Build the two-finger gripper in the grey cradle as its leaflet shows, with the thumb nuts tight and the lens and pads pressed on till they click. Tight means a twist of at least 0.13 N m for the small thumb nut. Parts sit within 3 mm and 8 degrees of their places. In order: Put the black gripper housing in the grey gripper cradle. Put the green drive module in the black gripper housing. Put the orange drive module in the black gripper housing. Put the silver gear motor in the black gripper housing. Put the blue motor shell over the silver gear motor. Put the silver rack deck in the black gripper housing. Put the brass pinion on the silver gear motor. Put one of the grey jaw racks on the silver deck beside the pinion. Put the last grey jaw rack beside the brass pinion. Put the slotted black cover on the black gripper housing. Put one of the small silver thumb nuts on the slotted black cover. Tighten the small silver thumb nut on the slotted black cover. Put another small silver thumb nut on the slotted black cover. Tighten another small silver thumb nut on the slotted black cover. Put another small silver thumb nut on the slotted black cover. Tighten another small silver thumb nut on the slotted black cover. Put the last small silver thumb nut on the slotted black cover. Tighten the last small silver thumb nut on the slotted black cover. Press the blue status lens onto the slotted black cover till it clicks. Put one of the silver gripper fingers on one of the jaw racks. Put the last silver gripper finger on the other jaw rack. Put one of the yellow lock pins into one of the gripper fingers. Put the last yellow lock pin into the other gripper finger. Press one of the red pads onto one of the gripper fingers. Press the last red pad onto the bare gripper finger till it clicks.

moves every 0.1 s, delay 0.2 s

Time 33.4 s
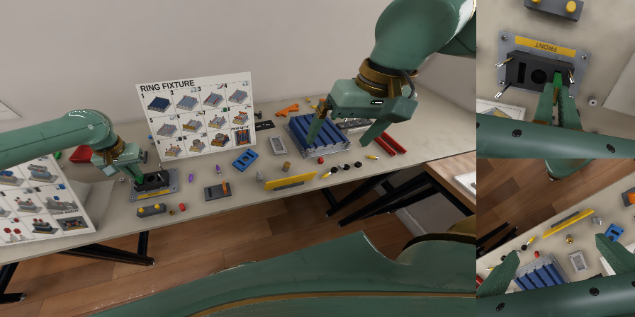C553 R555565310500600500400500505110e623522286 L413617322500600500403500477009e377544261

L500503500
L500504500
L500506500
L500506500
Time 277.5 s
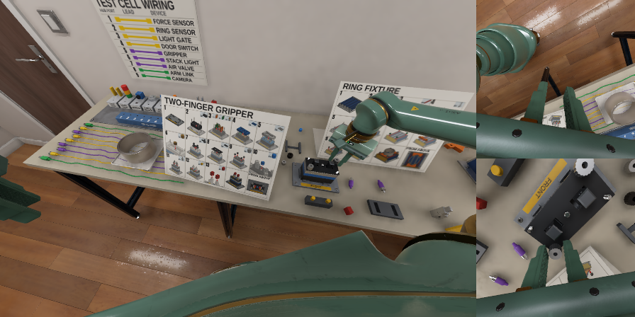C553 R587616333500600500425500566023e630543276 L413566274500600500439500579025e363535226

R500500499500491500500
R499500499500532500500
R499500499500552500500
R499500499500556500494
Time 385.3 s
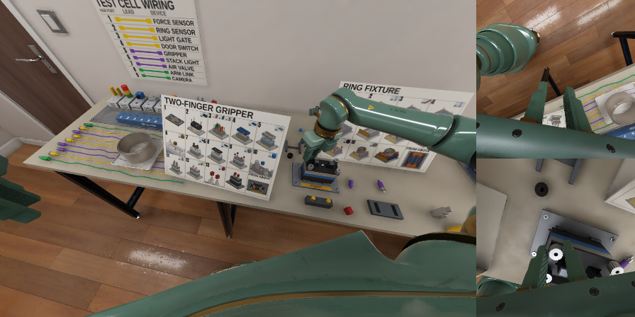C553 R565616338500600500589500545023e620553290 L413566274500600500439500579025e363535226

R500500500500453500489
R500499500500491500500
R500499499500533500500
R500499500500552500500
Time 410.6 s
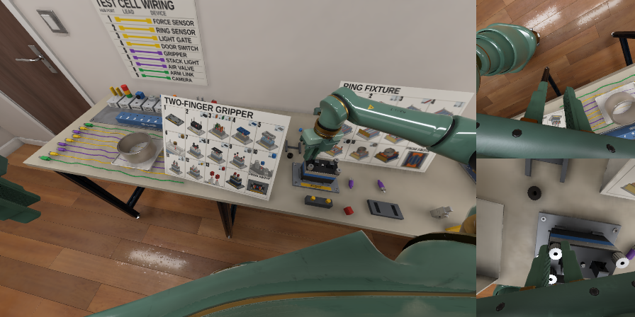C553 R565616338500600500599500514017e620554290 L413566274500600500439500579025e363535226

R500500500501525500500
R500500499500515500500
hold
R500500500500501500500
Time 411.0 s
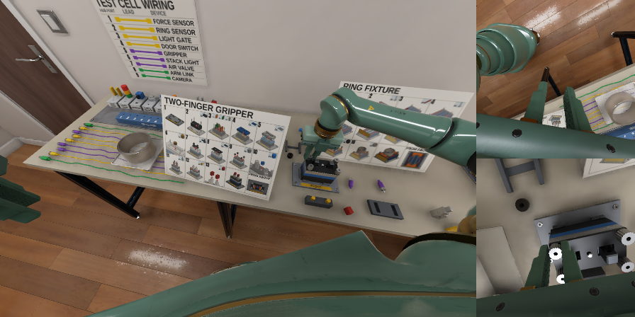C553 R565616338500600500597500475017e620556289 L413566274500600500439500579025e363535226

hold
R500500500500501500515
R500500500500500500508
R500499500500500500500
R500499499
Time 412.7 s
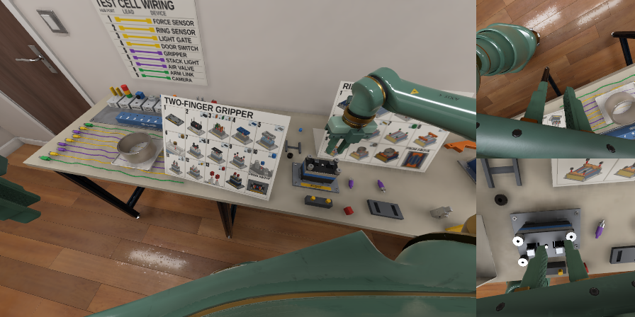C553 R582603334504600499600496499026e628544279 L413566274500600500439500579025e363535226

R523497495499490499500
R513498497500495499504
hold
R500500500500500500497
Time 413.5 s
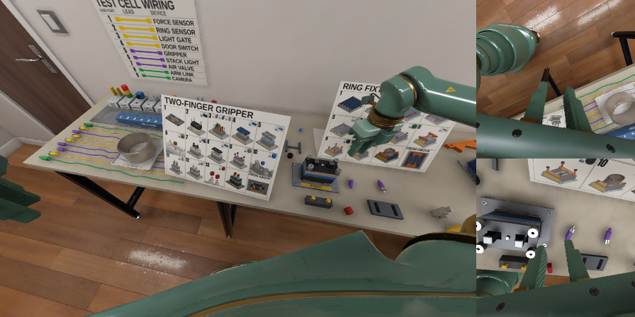C553 R597601331507600498598494520027e632538271 L413566274500600500439500579025e363535226

B501500503
B503501513
B506501528
B509502541
B512503552
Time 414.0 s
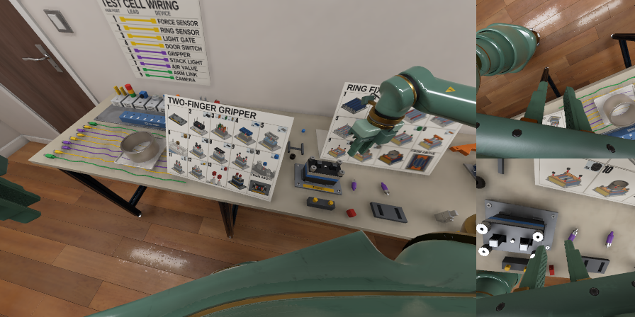C553 R596601331507600498598494520027e632539270 L413566274500600500439500579025e363535228

B514503562
B515503569
B516503571
R500499499 B516504571
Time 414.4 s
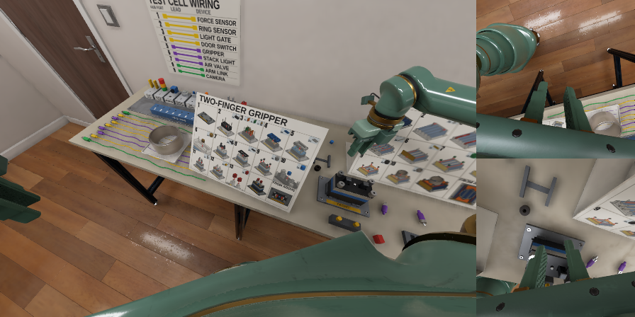C553 R596601331507600498598494520027e633539267 L413566274500600500439500579025e364535229

B516504569
B514503563
B512502553
B510502542
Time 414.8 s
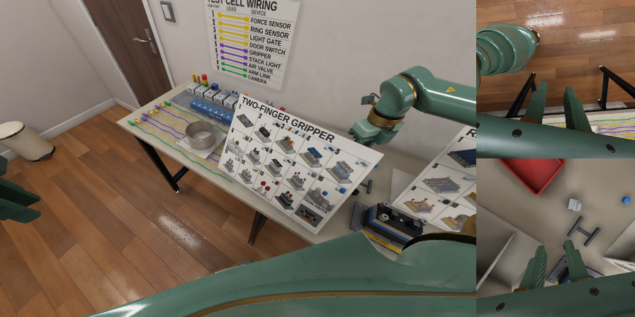C553 R597601331507600498598494520027e633538267 L413566274500600500439500579025e364535229

B506502529
B503501514
hold
R501500499500500500500
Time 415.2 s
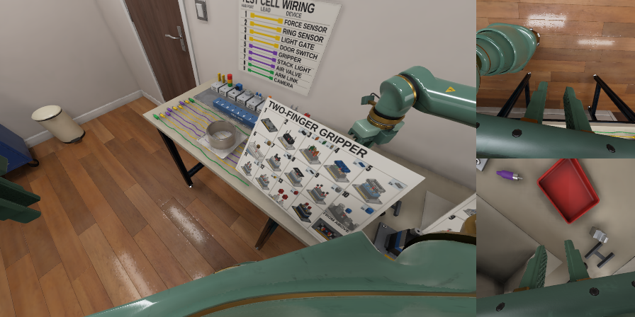C553 R597601331507600498598494520027e632538270 L413566274500600500439500579025e363535227

hold
hold
hold
hold
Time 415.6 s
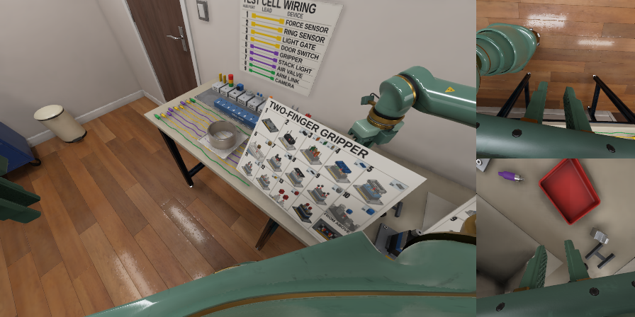C553 R596601331507600498598494520027e632539271 L413566274500600500439500579025e363535226

R514502497499495500500
R527505494498490499500
R537507493498486498500
R542507492497484498500
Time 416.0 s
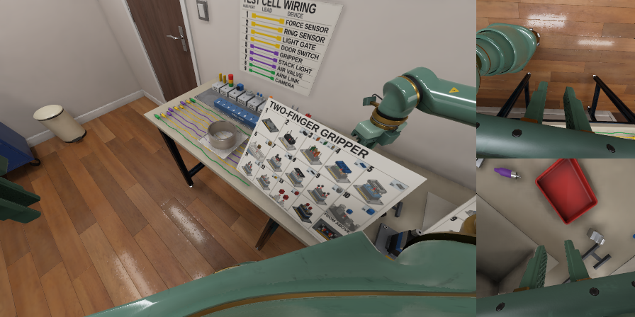C553 R601602330507600497597494525027e632538270 L413566274500600500439500579025e363535226

R545508491497483498500
R545508491497483498500
R545507491497483498500
R544507492497483498500
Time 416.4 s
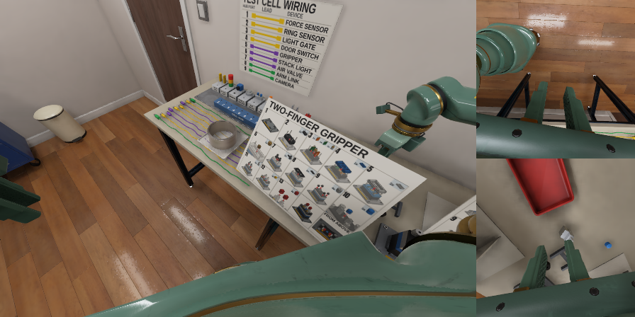C553 R619606327511599495587493548027e634533263 L413566274500600500439500579025e363535226

R544508492497483498500
R544508491497483498500
R544508491497483498500
R543509492497483498500
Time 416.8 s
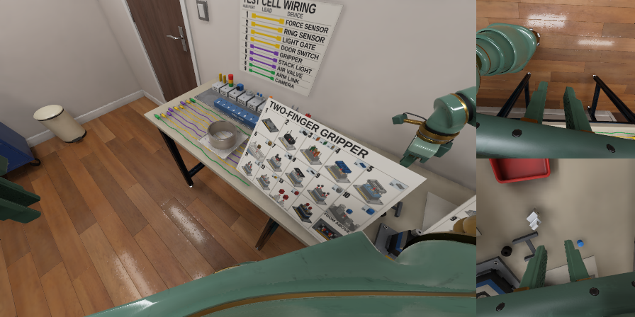C553 R638610323515599494572494569027e635529259 L413566274500600500439500579025e363535226

R538513493497483498500
R531518494497483498500
R521526496497483498500
R512532498496484498500
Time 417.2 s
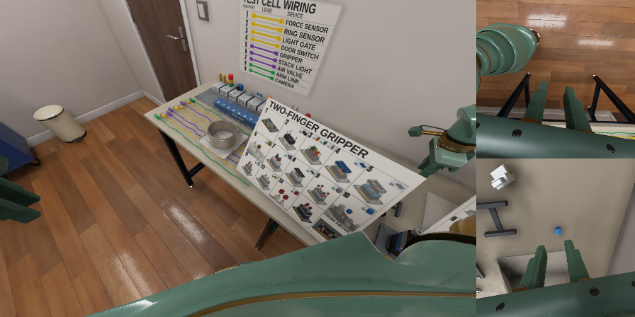C553 R656615320519598494552496586027e635528258 L413566274500600500439500579025e363535226

R505532499496487498500
R501526500498490498500
R499514500499494499500
hold
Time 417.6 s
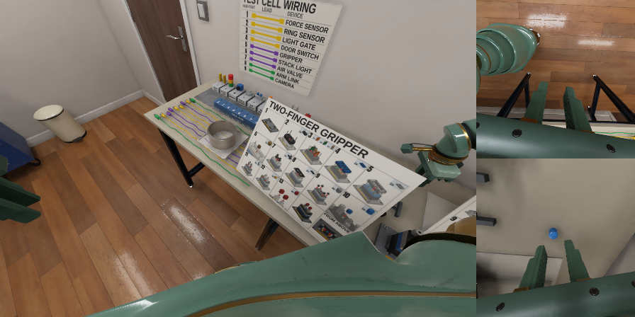C553 R661628319522597493532500595027e634534263 L413566274500600500439500579025e363535226

hold
hold
R500500500
hold
hold
R499500500
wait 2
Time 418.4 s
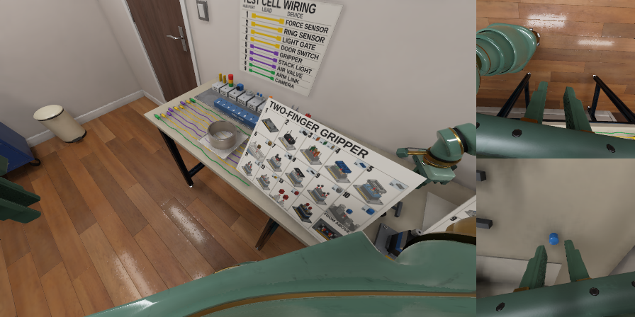C553 R661630319523597493528500596027e634536264 L413566274500600500439500579025e363535226

R500500500
hold
R500503500
R499508499
R499512499
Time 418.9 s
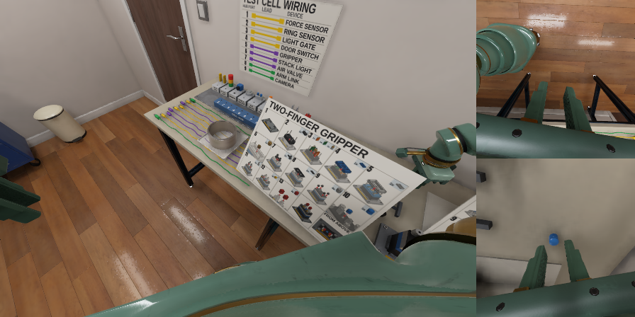C553 R661631319523597493528500596027e634536264 L413566274500600500439500579025e363535226

R501513499
R502510499
hold
hold
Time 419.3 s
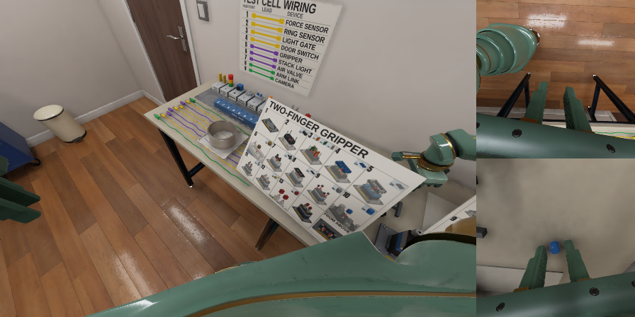C553 R661636319523597493528500596027e633538266 L413566274500600500439500579025e363535226

R500499500500501500473
hold
hold
hold
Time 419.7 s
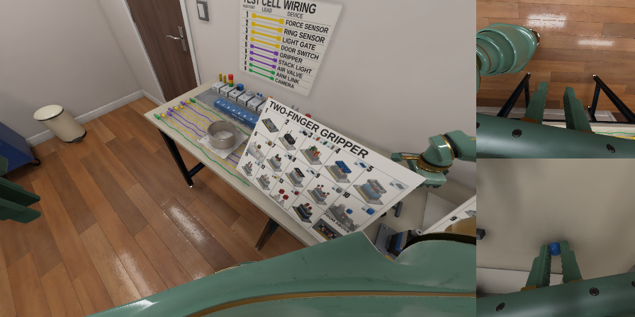C553 R661637319523597493529500596014e633539267 L413566274500600500439500579025e363535226

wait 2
R500485500
R500469499
R500456499500499500500e504479481
R499449500e503479480
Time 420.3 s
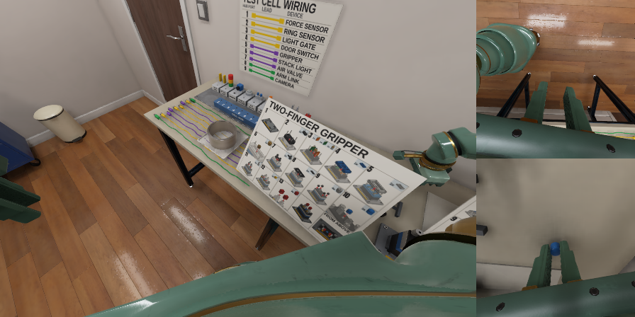C553 R661632319523597493529500596014e633538265 L413566274500600500439500579025e363535226

R494447500e502480482
R486451502499499500500e501484485
R470465505
R455481506500499501500
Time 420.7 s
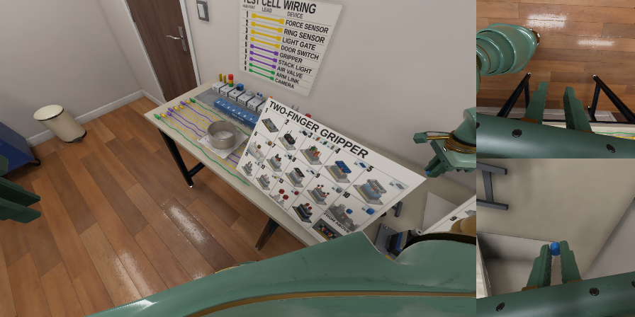C553 R659610319524597494528499596014e635528258 L413566274500600500439500579025e363535227

R447491507500499501500
R445495507
R444497508499499500500
R445497508499498500500
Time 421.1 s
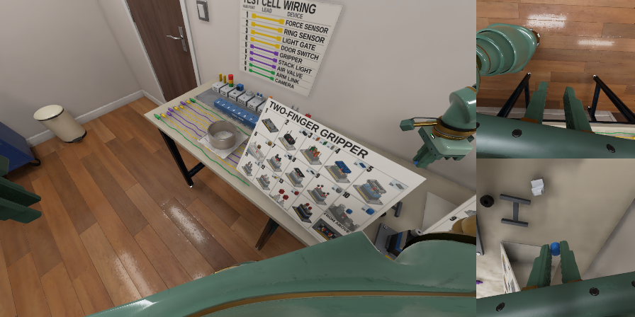C553 R640602322524597494526499597014e635525256 L413567274500600500439500579025e363535227

R446497507500498501500
R449497507
R458498506
R469499504500499500500
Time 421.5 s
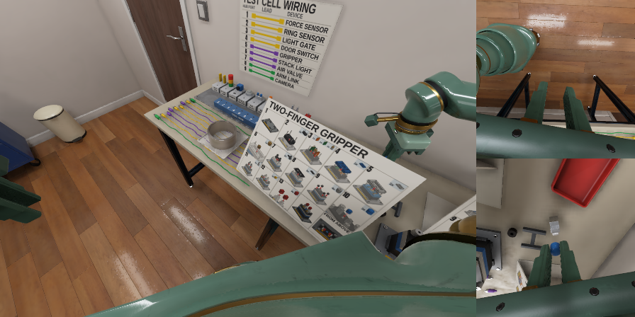C553 R616600325524597494524500597014e634530263 L413566274500600500439500579025e363535226

R483499502
hold
hold
hold
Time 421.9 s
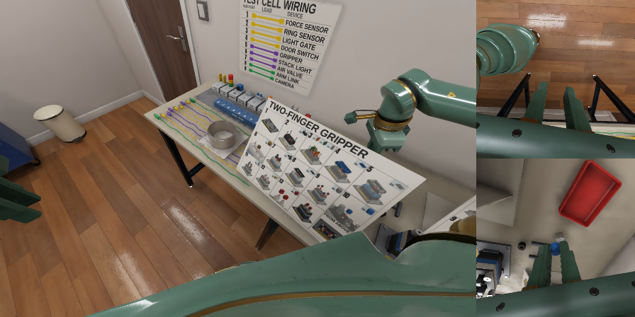C553 R605600327524597495523500597014e632537270 L413566274500600500439500579025e363535226

hold
B498500493
B495500480
B492499465
B489499453
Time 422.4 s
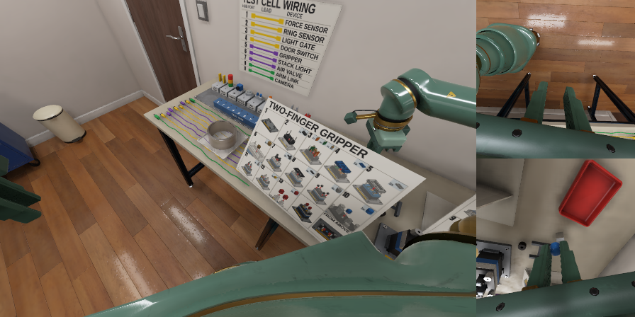C553 R605600327524597494523500597014e632537269 L413567274500600500439500579025e363535226

B486499443
B484499435
B483499430
B483499428
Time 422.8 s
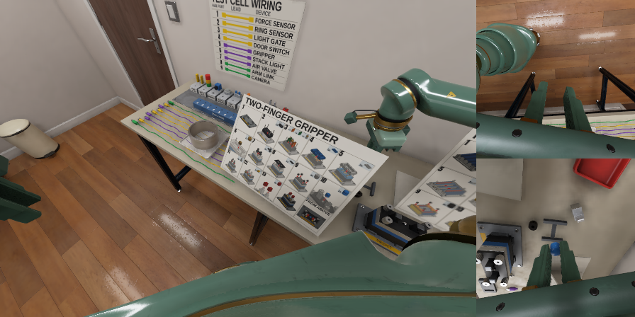C553 R605600327524597494523500597014e632537269 L413567274500600500439500579025e363535226

B483499429
B484499434
B487499443
B489499453
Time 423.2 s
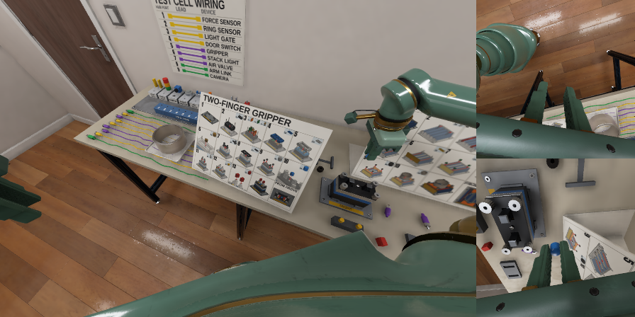C553 R605600327523597495523500597014e632537270 L413566274500600500439500579025e363535226

B492499466
B495499480
hold
hold
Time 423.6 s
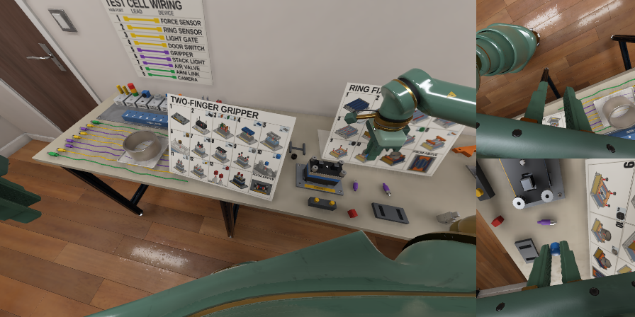C553 R605600327523597495523500597014e632537270 L413566274500600500439500579025e363535227

hold
hold
hold
R487501501
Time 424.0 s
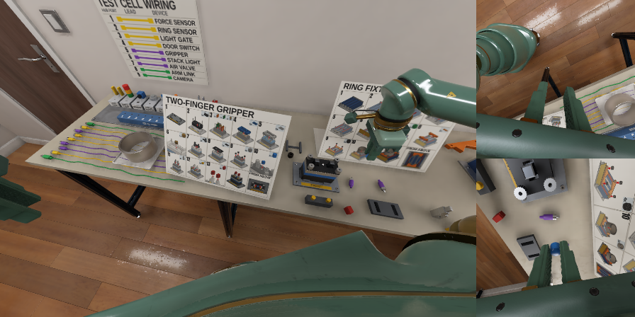C553 R605600327524597495523500597014e632537270 L413567274500600500439500579025e363535226

R473503503
R462505505500499500500
R455506506
R454507505500499500500
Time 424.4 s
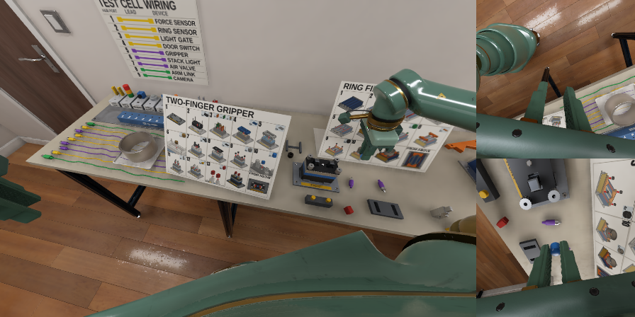C553 R599601327524597495523500597014e631541273 L413566274500600500439500579025e363535227

R458510504500499500500e480518528
R471515503500499500500e486509519
R486517502500499501500e493505509
R495512500e498503502
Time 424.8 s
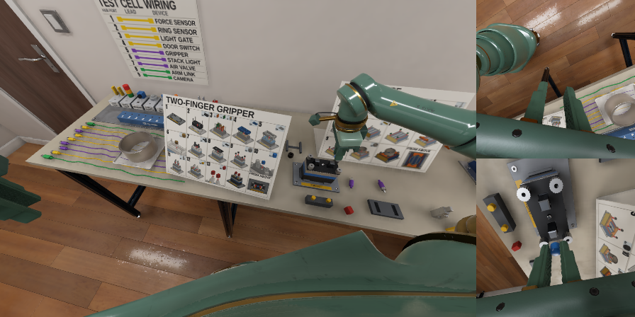C553 R580604330524597495522500598014e623552286 L413567274500600500439500579025e363535226

hold
hold
hold
hold
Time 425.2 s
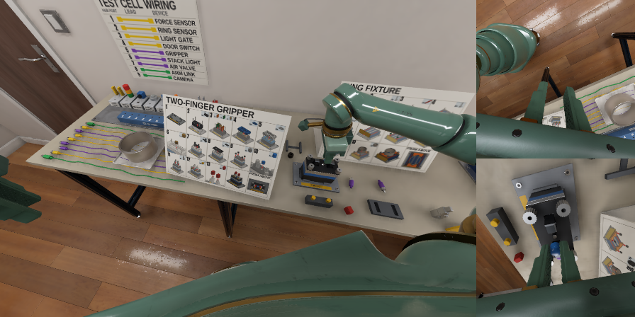C553 R576609330523597495521500598014e621553289 L413567274500600500439500579025e363535226

hold
R501499499
R501499499
hold
hold
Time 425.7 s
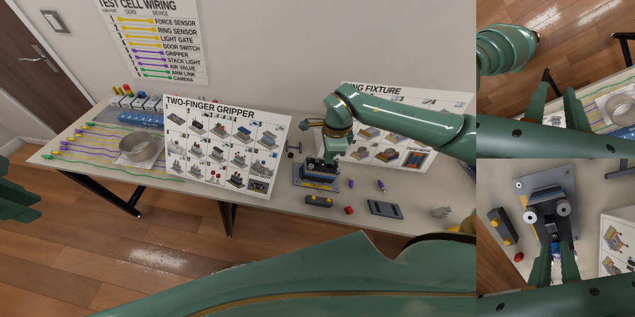C553 R576609330523597495521500598014e621553288 L413567274500600500439500579025e363535226

R501509500
R501516500
R500511499
R500503500
hold
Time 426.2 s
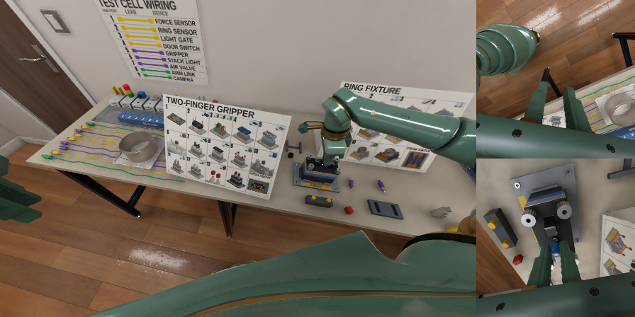C553 R577613330523597494521501598014e621554288 L413567274500600500439500579025e363535226

hold
hold
R500501499
R500502499
R500502500
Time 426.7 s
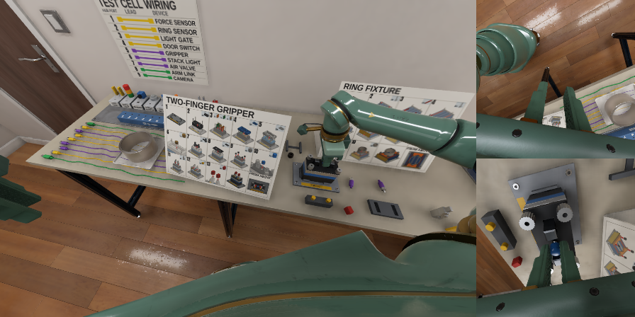C553 R577614330523597495521500598014e621555288 L413567274500600500439500579025e363535226

R500503500
R500503500
R500504499
R500506499
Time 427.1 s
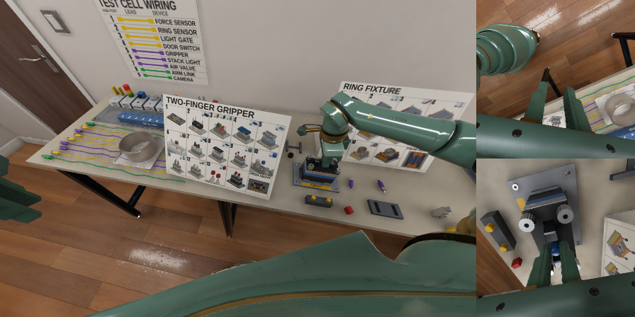C553 R577614330523597495521500598014e621555288 L413567274500600500439500579025e363535227

R500500500
hold
hold
hold
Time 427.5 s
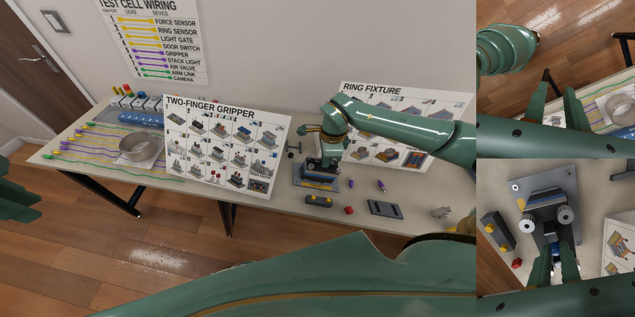C553 R576614330523597495521500598014e621555288 L413567274500600500439500579025e363535226

R501499499
hold
hold
R500499498
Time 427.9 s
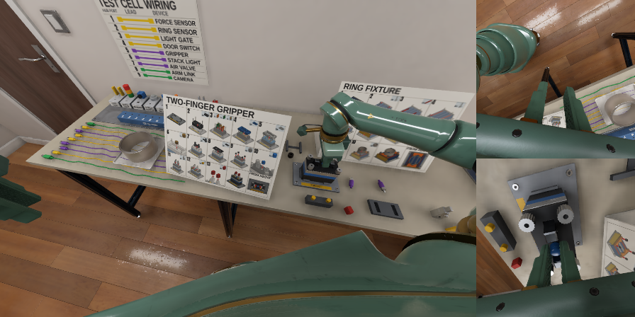C553 R577614330523597495521500598014e621555288 L413567274500600500439500579025e363535226

R500499497
R500500498
R500501500
hold
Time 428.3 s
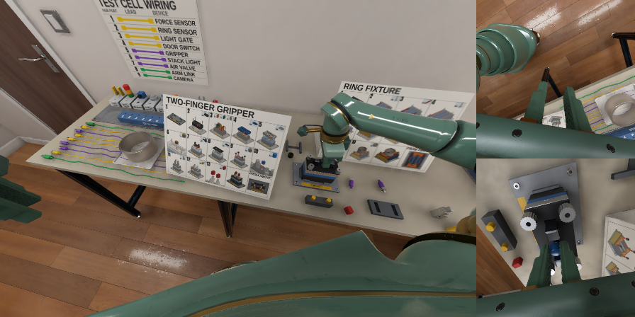C553 R577614330523597495521500598014e621555288 L413567274500600500439500579025e363535226

R500501501
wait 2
R500501502
hold
R501502502
R501501502
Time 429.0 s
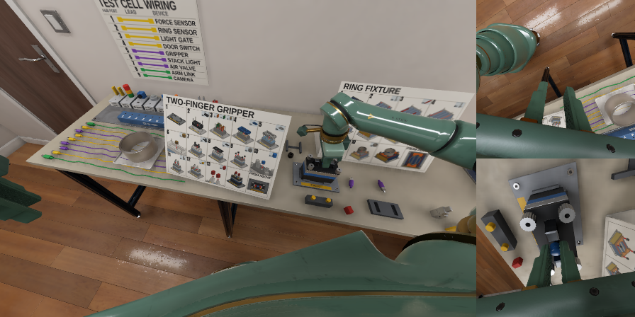C553 R577615330523597494521501598014e621555288 L413567274500600500439500579025e363535227

hold
R501502502
hold
R500502500
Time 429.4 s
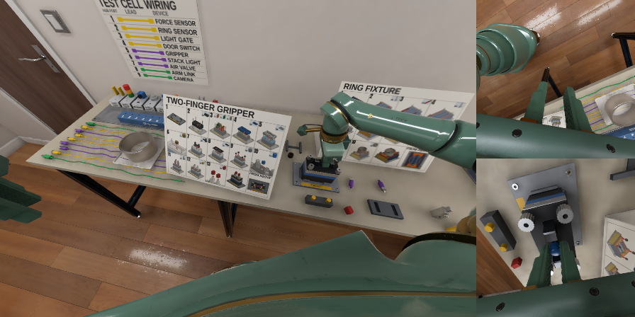C553 R577615331523597494521501598014e621555288 L413567274500600500439500579025e363535227

R500503499
R500504498
R500505498
R500500500
R500500499
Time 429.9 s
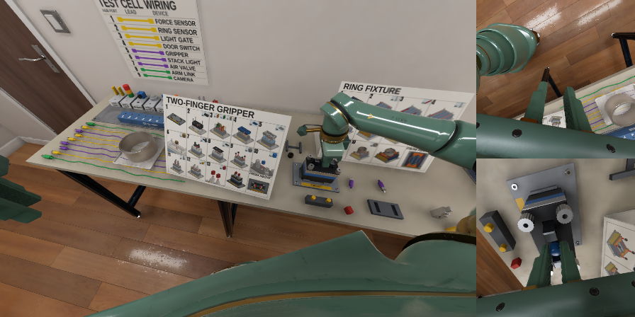C553 R577615331523597495521500598014e621555288 L413567274500600500439500579025e363535227

R500500499500500500500
hold
hold
hold
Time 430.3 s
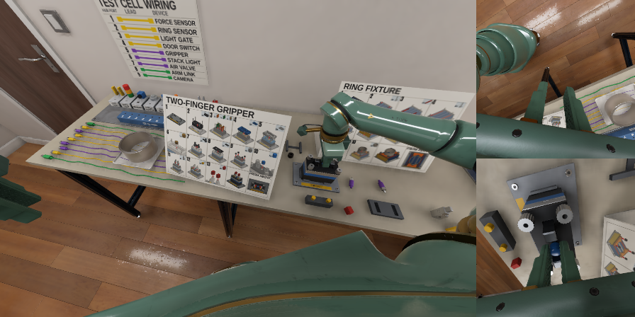C553 R577615330523597495521500598014e621555288 L413567274500600500439500579025e363535226

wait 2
R500501500
hold
R499501500
hold
R499501501
R499502501
R499502501
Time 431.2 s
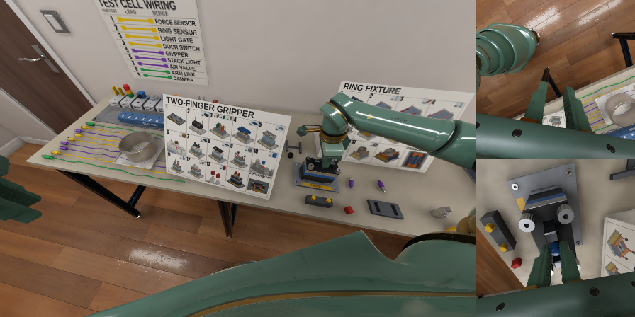C553 R577615330524597495521500598014e621555288 L413567274500600500439500579025e363535227

hold
hold
R501500499
R501501499
R501503499
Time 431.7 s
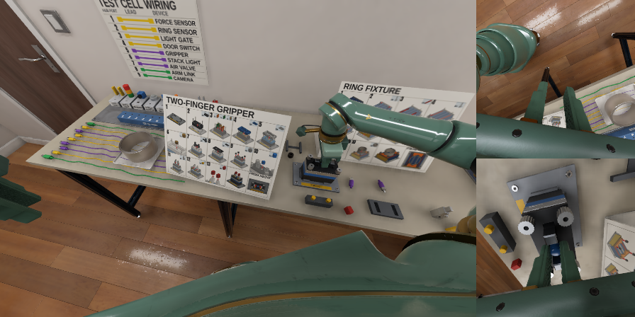C553 R576615331523597495521500598014e620556288 L413567274500600500439500579025e363535227

R501505499
R501505499
R501506499
hold
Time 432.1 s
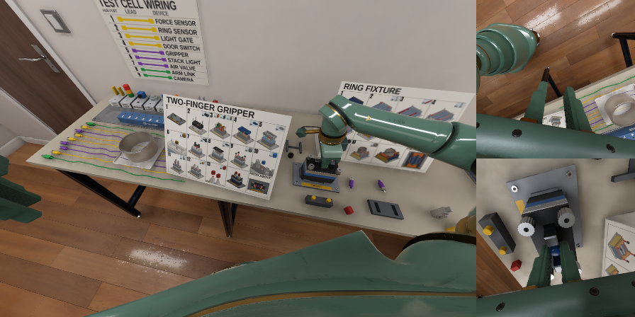C553 R576616330523597495521500598014e621556288 L413567274500600500439500579025e363535227

R501500500
hold
hold
hold
